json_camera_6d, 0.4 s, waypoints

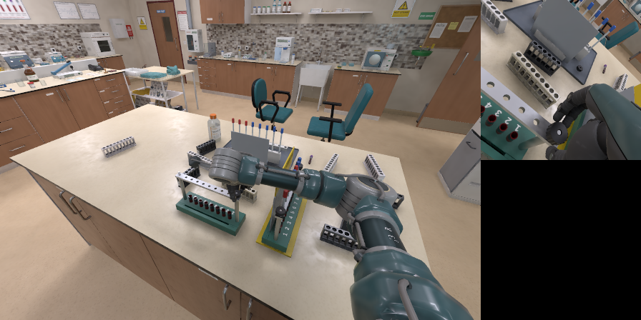R -13 114 654, 0 82 58, 35 -54 76, 32, tips 14 23 124, 23 71 125, 6 69 124, -10 41 58, -22 41 53. Base. Head -29 35. Camera 657, 0 -81 -58
{"arm": {"position": [-0.013, 0.114, 0.654], "rotation": [-0.936, -0.205, 0.286, 0.352, -0.540, 0.764], "gripper": 0.032, "thumb": [0.014, 0.023, 0.124], "index": [0.023, 0.071, 0.125], "middle": [0.006, 0.069, 0.124], "ring": [-0.010, 0.041, 0.058], "little": [-0.022, 0.041, 0.053]}, "base": [0.000, 0.000, 0.000], "head": [-0.499, 0.619]}

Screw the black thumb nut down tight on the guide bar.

{"arm": {"position": [-0.012, 0.113, 0.654], "rotation": [-0.982, 0.110, -0.153, -0.188, -0.568, 0.801], "gripper": 0.041, "thumb": [0.015, 0.019, 0.124], "index": [0.023, 0.074, 0.125], "middle": [0.006, 0.075, 0.125], "ring": [-0.010, 0.040, 0.064], "little": [-0.021, 0.039, 0.058]}, "base": [0.000, 0.000, 0.000], "head": [-0.497, 0.617]}
